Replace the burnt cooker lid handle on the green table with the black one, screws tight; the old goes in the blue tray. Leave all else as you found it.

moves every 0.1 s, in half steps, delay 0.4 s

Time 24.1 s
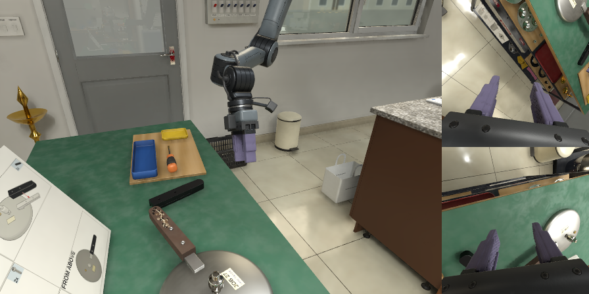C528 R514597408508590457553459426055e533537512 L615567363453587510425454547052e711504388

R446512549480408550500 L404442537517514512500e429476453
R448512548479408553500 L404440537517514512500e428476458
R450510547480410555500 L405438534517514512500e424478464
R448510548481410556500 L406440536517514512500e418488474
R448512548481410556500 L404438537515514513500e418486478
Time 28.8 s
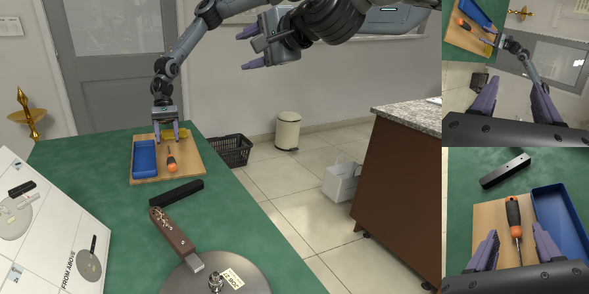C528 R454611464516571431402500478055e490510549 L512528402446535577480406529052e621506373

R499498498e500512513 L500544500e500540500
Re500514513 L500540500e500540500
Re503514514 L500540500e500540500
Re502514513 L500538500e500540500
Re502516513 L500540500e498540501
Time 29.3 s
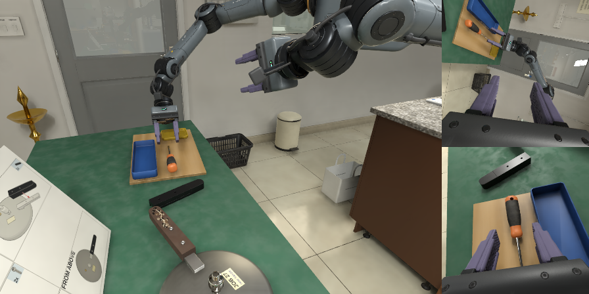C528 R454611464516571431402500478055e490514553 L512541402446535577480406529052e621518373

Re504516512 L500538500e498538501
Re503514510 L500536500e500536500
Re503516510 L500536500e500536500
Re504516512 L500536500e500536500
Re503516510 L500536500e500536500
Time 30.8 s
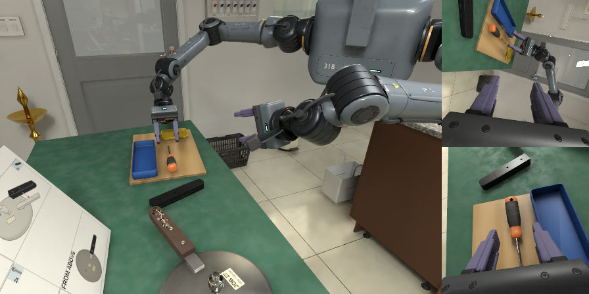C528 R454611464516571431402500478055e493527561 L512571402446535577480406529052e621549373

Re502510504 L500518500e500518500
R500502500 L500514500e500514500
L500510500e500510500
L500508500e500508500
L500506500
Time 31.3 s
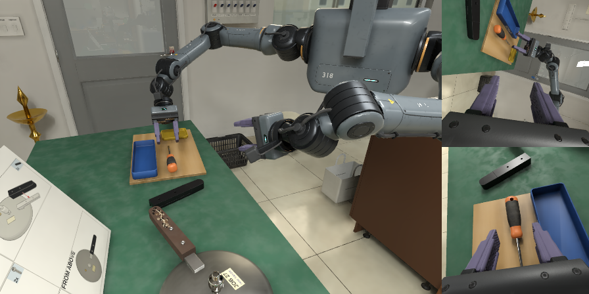C528 R454611464516571431402500478055e494531563 L512577402446535577480406529052e621555373

hold
hold
R501502497
R503506492
R504512482500498500489
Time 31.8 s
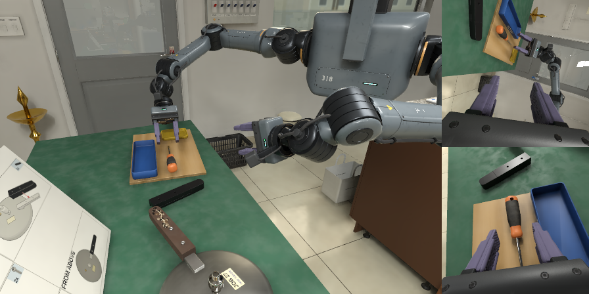C528 R454611464516571431402500478055e494532563 L512579402446535577480406529052e621557373

R509522469
R513530460
R514536462500498500500
R511536468
R505532479
R502524490
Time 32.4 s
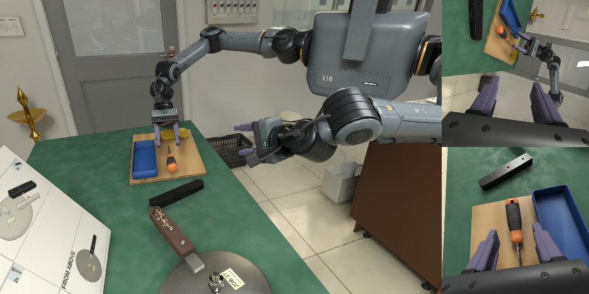C528 R455614459517571431403500477055e492538560 L512579402446535577480406529052e621557373

R501512497
R502504499
R500502500
hold
hold
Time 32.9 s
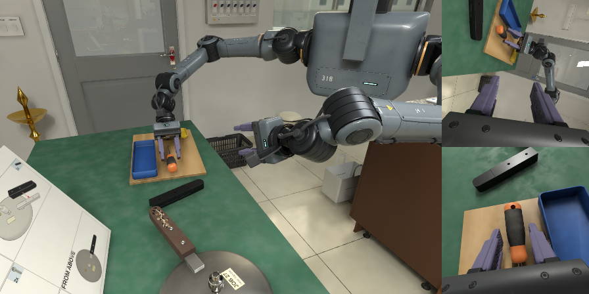C528 R457622453517571431403500476044e490544556 L512579402446535577480406529052e621557373

hold
R500502500
R500506500
R500510500
R500510500
R500510500
R500512500
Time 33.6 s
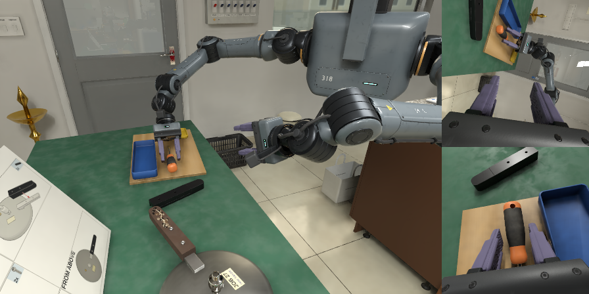C528 R457623452517571431403500476044e490544556 L512579402446535577480406529052e621557373

R501512502
R501500502
hold
hold
hold
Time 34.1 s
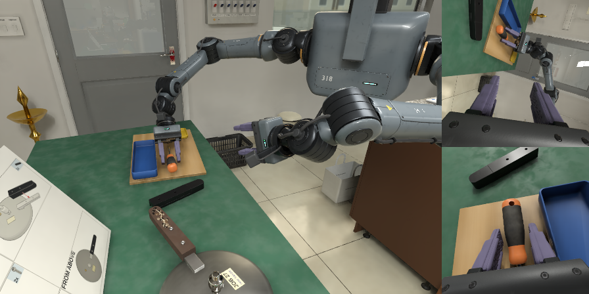C528 R457625452517570431403500476044e490545555 L512579402446535577480406529052e621557373

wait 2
R500498500
R500498500501500502460
R500498500499500503460
R500498500498500501460
hold
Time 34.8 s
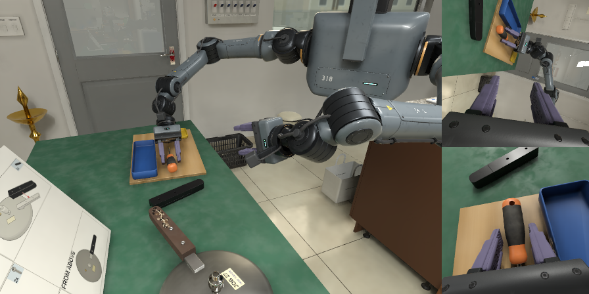C528 R457625453517571431403500476044e490545555 L512579402446535577480406529052e621557373

R500500500500500500463
hold
hold
hold
R500492500 L504500494
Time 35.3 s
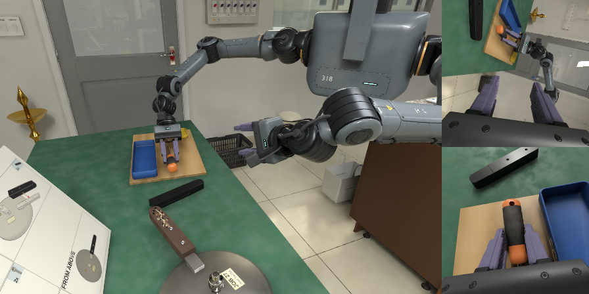C528 R457624453516571431403499476031e490544556 L512579402446535577480406529052e621557373

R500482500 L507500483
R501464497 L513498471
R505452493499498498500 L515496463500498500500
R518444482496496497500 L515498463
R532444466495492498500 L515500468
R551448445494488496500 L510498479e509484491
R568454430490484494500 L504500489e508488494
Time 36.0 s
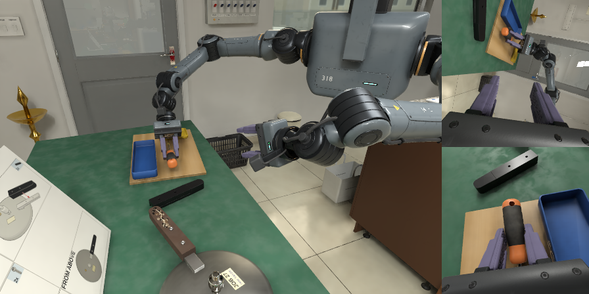C528 R458617452517570431403499476031e491541557 L515578396446535577480406528052e623555372

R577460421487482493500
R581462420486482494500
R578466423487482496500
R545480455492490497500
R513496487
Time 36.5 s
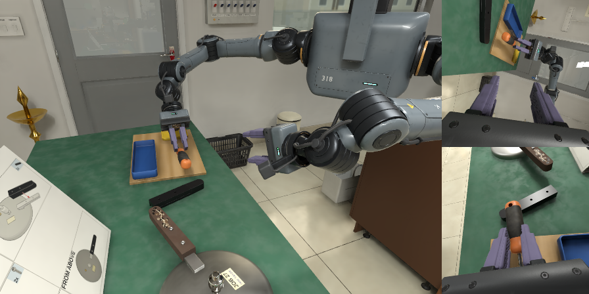C528 R473604436528564428407501464006e489545553 L517578391446535576480406528052e624552370

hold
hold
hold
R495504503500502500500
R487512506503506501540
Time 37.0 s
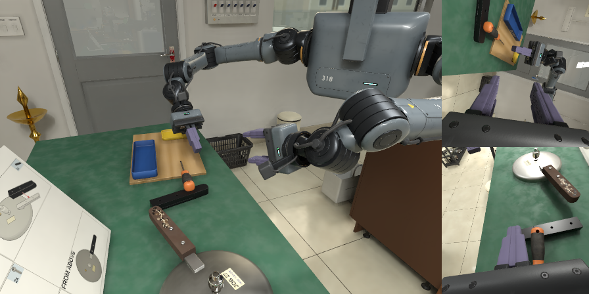C528 R483599426535559427410500457000e487550547 L517578392446535576480406528052e624552370

R478522513504510503540
R470528517505514502540
R465534520505516502540
R462534519506516504540
R468528516506514504530
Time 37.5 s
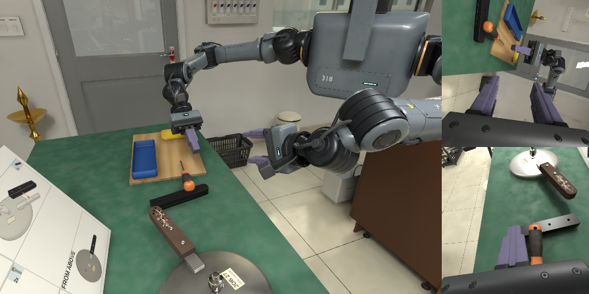C528 R481602427532560426408500461000e487549548 L517578391446535576480406528052e624552370

R477518512504510503500
R489510505
R496504502500502500500
hold
hold
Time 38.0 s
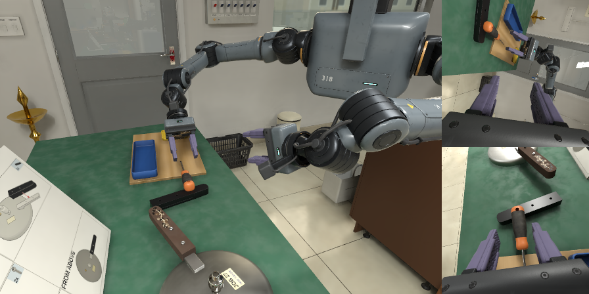C528 R472609432520564426404500473055e488548551 L517578391446535576480406528052e624552370

hold
R502506495
R505514488502500499491
R507526479503500501500
R507534474503500501500
R507540474503500501500
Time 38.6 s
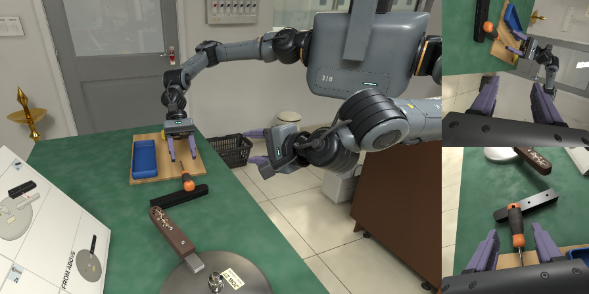C528 R472610432520564426403500474055e488549551 L517578391446535576480406528052e624552370

R506538477
R504530485
R503522492
R501514497
R502508499
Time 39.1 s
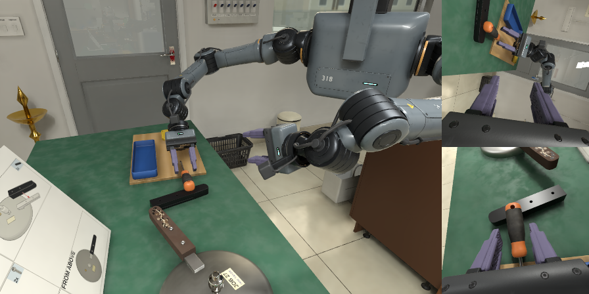C528 R473620425520566427403500474046e487556544 L517578391446535576480406528052e624552370

hold
R500500500
R499500498502500499460
R499500498502500499460
R500500500500500500460
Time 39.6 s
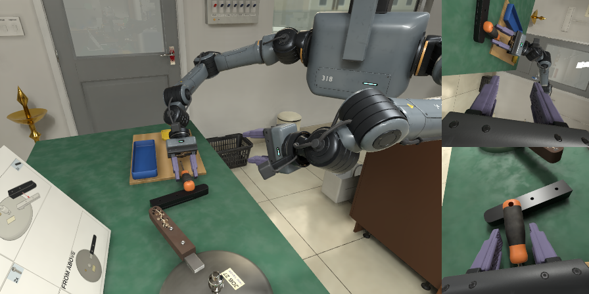C528 R474623424519566427403500474046e487559543 L517578391446535576480406528052e624552370

R501500502500500500461
hold
R500500500
hold
hold
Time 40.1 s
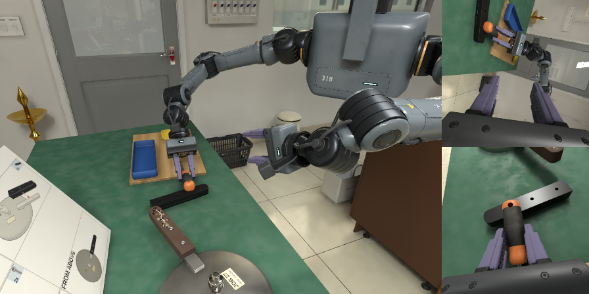C528 R474623424520566428403500474030e487559542 L517578391446535576480406528052e624552370

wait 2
R500492500
R500480500
R502464499
R505450497498498501500
R520438490496492500500
R538430481492486497500
R562430471486478494500
R578430463482472491500
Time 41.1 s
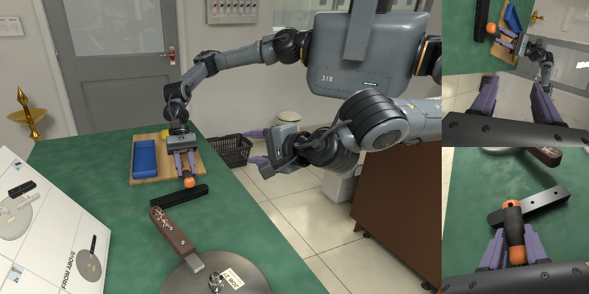C528 R474618424520566428403500474030e487556543 L517578391446535576480406528052e624552370

R583434461482470491500
R581438464482470491500
R564450472487476491500
R542466481490484494500
R522482491
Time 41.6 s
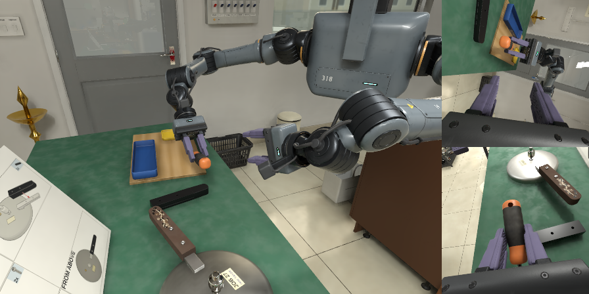C528 R490599416536556426410500456030e486556540 L517578391446535576480406528052e624552370

R509492496499496498500
hold
R500500500
hold
hold
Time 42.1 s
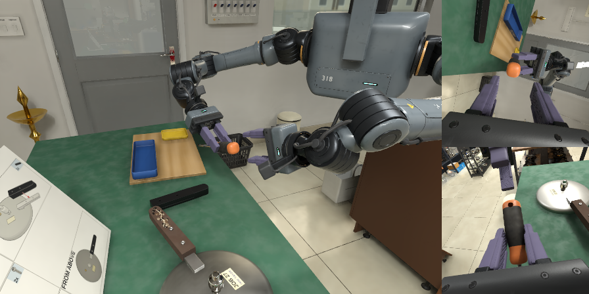C528 R502589411551547428418500442030e485558535 L517578391446535576480406528052e624552370

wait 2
R498500505 B501501500
R495500512 B503504500
R494500514 B505507500
R495500516 B506509500
R493498521 B507510500
